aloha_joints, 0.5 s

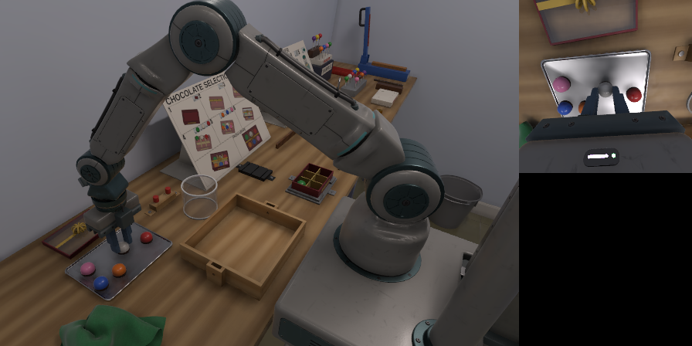R joints -19 53 1 92 -1 35 20, 587 186 35, 0 0 -100, 0 -100 0, 25. Torso joints 593. Base. Camera 50 521 636, 39 -73 -56, -86 -50 6
[-0.331, 0.925, 0.011, 1.601, -0.016, 0.618, 0.349, 0.23, 0.593, 0.000, 0.000, 0.000]

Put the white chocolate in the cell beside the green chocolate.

[-0.308, 0.767, 0.014, 1.664, -0.015, 0.714, 0.328, 0.21, 0.593, 0.000, 0.000, 0.000]
